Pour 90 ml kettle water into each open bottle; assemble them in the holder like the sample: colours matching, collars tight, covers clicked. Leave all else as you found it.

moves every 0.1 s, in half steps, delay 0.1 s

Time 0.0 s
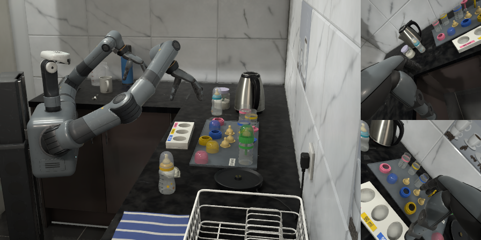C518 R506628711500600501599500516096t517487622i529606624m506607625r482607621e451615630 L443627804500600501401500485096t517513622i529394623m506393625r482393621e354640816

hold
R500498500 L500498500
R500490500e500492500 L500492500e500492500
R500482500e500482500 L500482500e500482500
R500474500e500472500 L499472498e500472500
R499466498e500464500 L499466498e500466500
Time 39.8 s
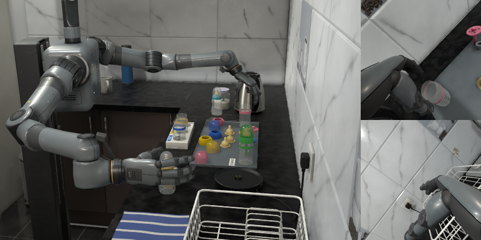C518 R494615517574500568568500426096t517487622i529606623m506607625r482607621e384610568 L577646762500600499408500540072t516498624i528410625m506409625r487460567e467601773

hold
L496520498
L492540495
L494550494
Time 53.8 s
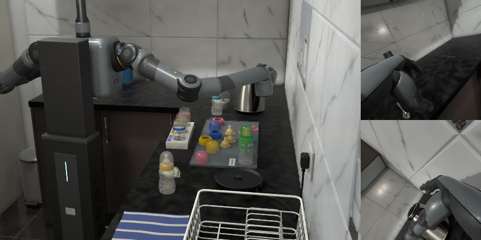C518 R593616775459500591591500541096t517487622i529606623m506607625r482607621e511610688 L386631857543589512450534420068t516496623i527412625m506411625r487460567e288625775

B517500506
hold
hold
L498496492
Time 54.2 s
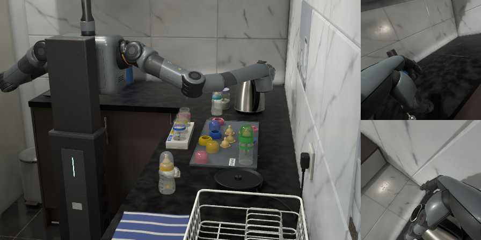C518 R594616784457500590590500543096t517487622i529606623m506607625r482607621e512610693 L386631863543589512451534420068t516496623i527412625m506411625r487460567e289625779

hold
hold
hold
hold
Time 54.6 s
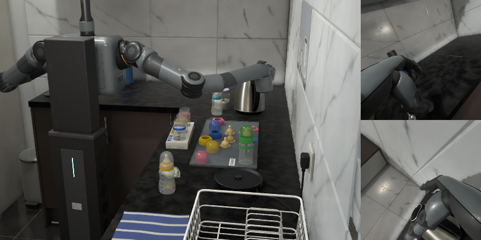C518 R594615784457500590590500543096t517487622i529606623m506607625r482607621e512610693 L385631863543589512452534420068t516496623i527412625m506411625r487460567e289625778

hold
hold
Rt502498499i500499500m500499500r500499500
Rt501489495m500485501r501490501
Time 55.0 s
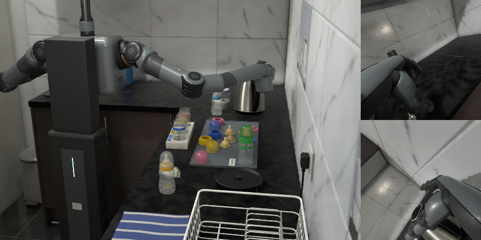C518 R594615784457500590590500543096t517487622i529605624m506607625r482607621e512610693 L385631862543589513452535420068t516496623i527412625m506411625r487460567e289625778

Rt501483492i499485503m500482501r502482503
Rt501485493i498482504m500485502r502482502
Ri498482503m500486501r502482501
Ri498482500m500486500r502482499
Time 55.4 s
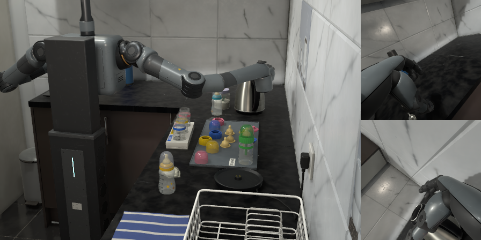C518 R594615784457500590590500543096t519474616i527590627m506589626r484588624e512610693 L385631862543589513452535420068t516496623i527412625m506411625r487460567e289625778

Rt500495497i498482500m500486500r502483498
Ri498482498m500487499r501484497
Ri499483497m500487498r501486497
Ri499484496m500487497r501487498
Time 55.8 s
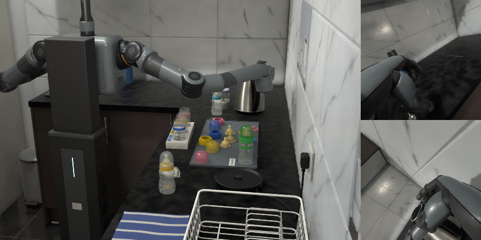C518 R594615784457500590590500543081t519471615i525567626m506571626r486566621e512610693 L385631862543589513452535420068t516496623i527412625m506411625r487460567e289625778

Ri499486496m500487497r501488498
Rm500488497r501491498
Rm500491498
R501504502i500499500
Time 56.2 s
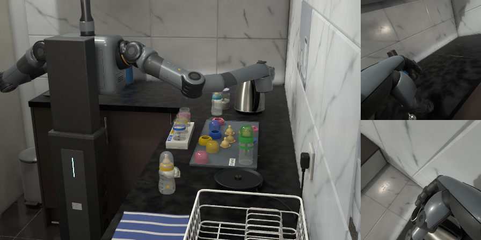C518 R594615784457500590590500543066t519471614i524551622m506555622r487552618e512610693 L385631862543589513452535420068t516496623i527412625m506411625r487460567e289625778

R509524504497502499500e499518514
R518548506492502498500e500536531
R528572511487504498500e506538545
R534588514486506497500e516526553
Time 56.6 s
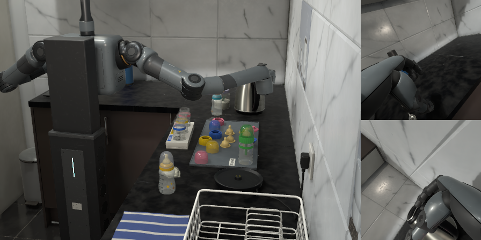C518 R597623785458504591591501542064t519471614i524551622m506551622r487551618e513616699 L385631862543589513452535420068t516496623i527412625m506411625r487460567e289625778

R537594522485506495500
R535590530486504497500
R527564537490504499500
R517538536
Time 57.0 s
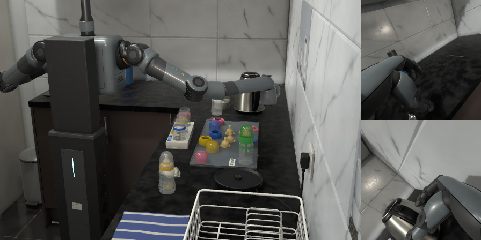C518 R604643790461513591592503539064t519471614i524551622m506551622r487551618e517618714 L385631862543589513452535420068t516496623i527412625m506411625r487460567e289625778

R509516523497502499500
hold
R501500497
R501500497
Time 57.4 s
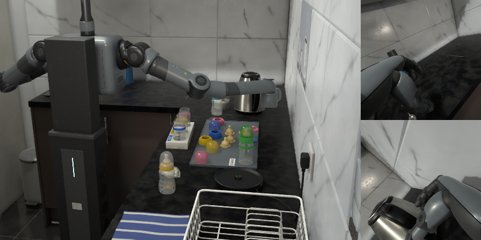C518 R605646794462515591592504538064t519471614i524551622m506551622r487551618e518618719 L385631862543589513452535420068t516496623i527412625m506411625r487460567e289625778

hold
R499500503
R488502512500498500500
R480506521
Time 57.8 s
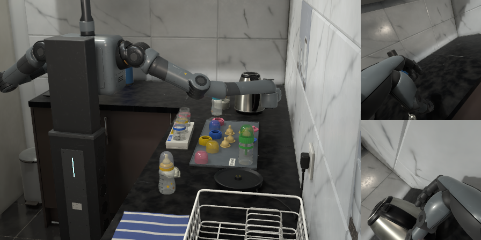C518 R605646795462515591592504538064t519471614i524551622m506551622r487551618e518619718 L385631862543589513452535420068t516496623i527412625m506411625r487460567e289625778

R477506528500498500500
R476506526
R478506518498496501500
R479504512498492501500
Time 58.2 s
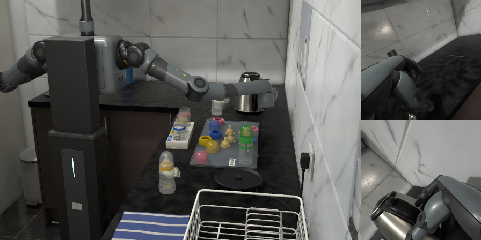C518 R600648800460515591592504539064t519471614i524551622m506551622r487551618e516621716 L385631862543589513452535420068t516496623i527412625m506411625r487460567e289625778

R482500509500492500500
R481500507501492502500
R475502501499488503500
R471500499499484503500
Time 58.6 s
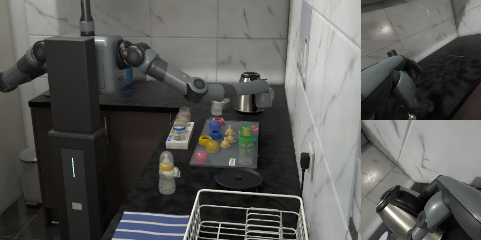C518 R595648801453515587588505546064t519471614i524551622m506551622r487551618e515622716 L385631862543589513452535420068t516496623i527412625m506411625r487460567e289625778

R470500497500484504500
R471498499500486504500e503494493
R471500499499486505500
R471498499499486505500i500498499
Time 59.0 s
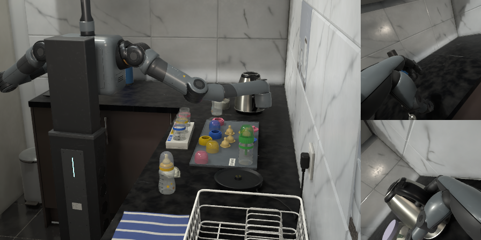C518 R589648801444513582583509556064t519471614i524552622m506551621r487551618e516621715 L385631862543589513452535420068t516496623i527412625m506411625r487460567e289625778

R468498498500486504500i500496499
R468498501500486504500i500496499
R472498503500486504500i500496499m500501500
R473498505500486504500
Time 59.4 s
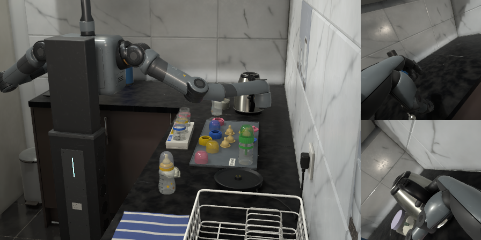C518 R583648800436511576577512563062t519471614i524549622m506550621r487551618e516621714 L385631862543589513452535420068t516496623i527412625m506411625r487460567e289625778

R473498505502486503500i500499499m500503501
R473498505502486503500i500502500m500505502
R473498505502486503500i500504501m500506503
R475498506500486504500i500506501m500506503
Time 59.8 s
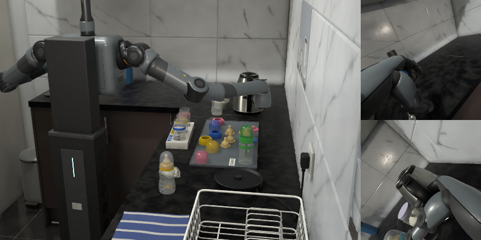C518 R578648800429508570570513570063t519471614i524550621m506551621r487551618e516621715 L385631862543589513452535420068t516496623i527412625m506411625r487460567e289625778

R484498508i500505502m500504503
Ri500502501m500501501
R495500508i500498500m500497499
R498500504i500496499m500494496
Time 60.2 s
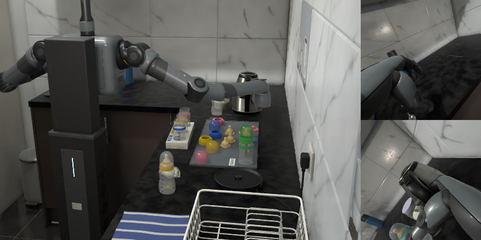C518 R575647800426507566567515573067t519471614i524555623m506554623r487551618e516621716 L385631862543589513452535420068t516496623i527412625m506411625r487460567e289625778

Rm500493495
Rt516500500i500500501m500499499r501493494
Rt521508503i500494496m500503502r501486491
Rt521518506i499492496m500505504r501486490
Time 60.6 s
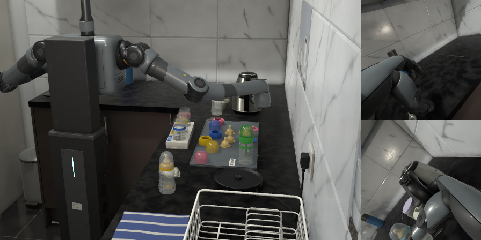C518 R575647801425507566566514574060t529474616i524552623m506548620r487546614e516621716 L385631862543589513452535420068t516496623i527412625m506411625r487460567e289625778

R500500500t512522504i500501500r501488489
Rt506519503i500495496m500490492r501488489
R499500498t502513501i500493495m500489491r501489488 L500500500
Rt501509500r501490488
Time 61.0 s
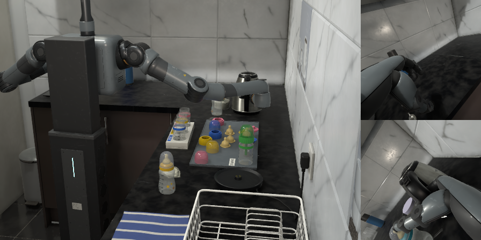C518 R575647801425507566566514574031t545497621i523545618m506543617r488534604e516621717 L385631862543589513452535420068t516496623i527412625m506411625r487460567e289625778

Rm500497497r501490488
Rm500497497r501491487
Rm500498497r500491487
Rr500492487
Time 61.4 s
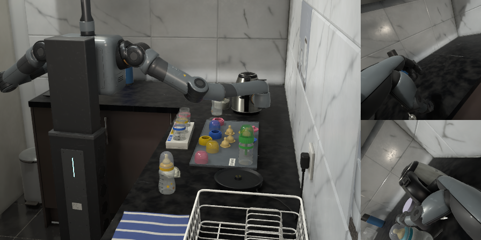C518 R575648801425507566566514574017t546504621i523540615m506534609r489528596e516621717 L385631862543589513452535420068t516496623i527412625m506411625r487460567e289625778

R499498498r500493487
Rr500493487
Rr500493487
Rr500494487
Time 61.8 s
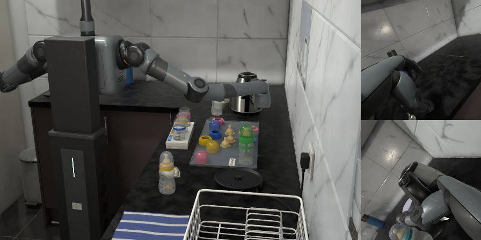C518 R575648801426506566567514573015t546504621i523540615m506531606r489526590e516621716 L385631862543589513452535420068t516496623i527412625m506411625r487460567e289625779

Rr500494487
Rr500494487
Rr500495487
R495498503r500495487 L497500499
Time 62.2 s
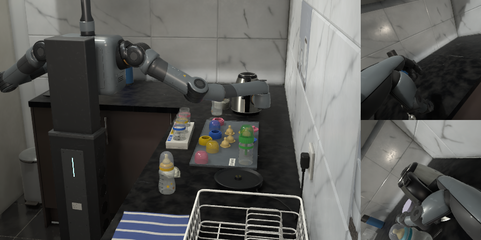C518 R576648800426506567567514573015t546504621i523540615m506530605r489526586e516621716 L385631862543589513451535420068t516496623i527412625m506411625r487460567e289625779

R496492505r500495487
R497486507r500496487
R497482507r500496487
R496482505r500496487
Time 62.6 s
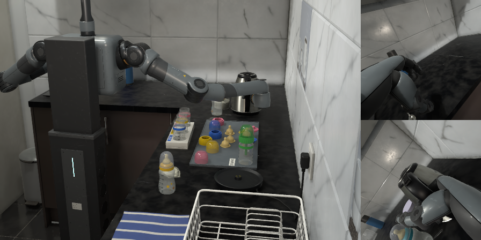C518 R576646801426506567567514573014t546504621i523540615m506529604r488526580e516621715 L385631862543589513452535420068t516496623i527412625m506411625r487460567e289625778

R498480501r500497487 L498500501
R498478501500496500500
R499470503503498498500r500498488
R499462503507500496500r500498488
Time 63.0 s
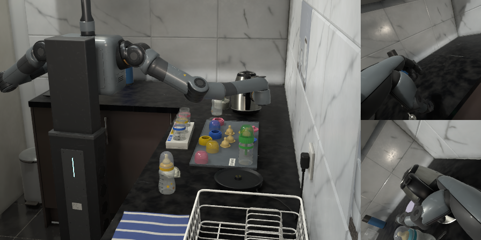C518 R575643802425506566566514574014t546504621i523540615m506529605r488526574e516620715 L385631862543589513452535420068t516496623i527412625m506411625r487460567e289625778

R501458502509500495500r500499490 L499500498
R503456501509500495500r500501493e507488496
R501454502509500495500i500497498r500502496
R502454503510500494500i500495497
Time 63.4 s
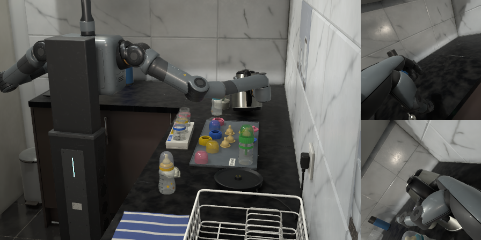C518 R576636803425503566566508575017t546504621i523544617m506529605r488526564e517619715 L385631862543589513452534420068t516496623i527412625m506411625r487460567e289625779

R500452504512502493500m500504503 L496498498
R498454508512502493500i499493497
R496468505510500494500m500505504r500502499
Ri499493496m500504502
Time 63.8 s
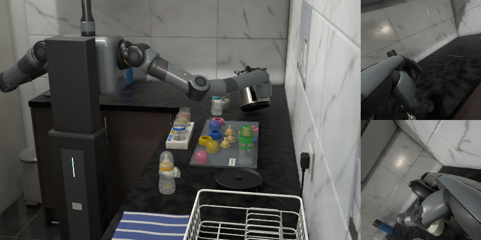C518 R577628804425500567567504575017t546504621i523545617m506530605r488526563e517619714 L386631862543589512451534420068t516496623i527412625m506411625r487460567e289625779

Rr500502500 L495500499
Ri499492496r500502501
Rt498514501i500494495m500505500r500505500
Rt497525502i499492493m500500495r499507503
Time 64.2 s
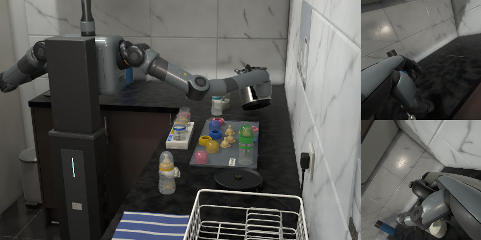C518 R577628805425499566566503575016t546504621i523544616m506529603r488526563e517619715 L386631862543589512451534420068t516496623i527412625m506411625r487460567e289625779

Rt496532498m500500497
Rt496540487i500494496m500501500r499507503
Rt496539482r499507503
Rt496534476i500494496m500501499
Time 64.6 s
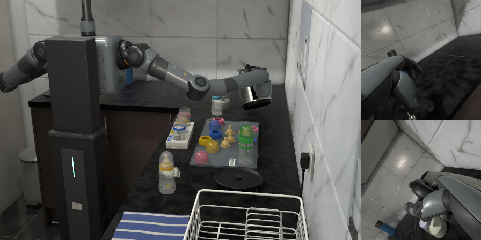C518 R577628805425499566566503575000t541547616i523543613m506529599r488529564e517619715 L386631862543589513452534420068t516496623i527412625m506411625r487460567e289625779

Rt497525479m500500497r499507503
Rt496523476
Rt495524470r499507503
Rt495523468
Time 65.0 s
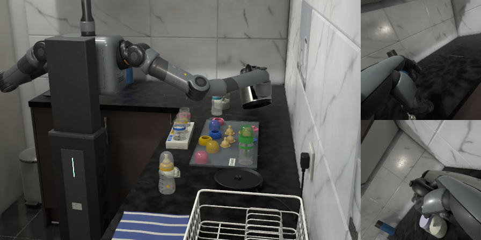C518 R577628805425499566566503575000t539562607i524546614m506530597r488532566e517619715 L386631862543589513452534420068t516496623i527412625m506411625r487460567e289625778

hold
hold
hold
R492474502502496492500
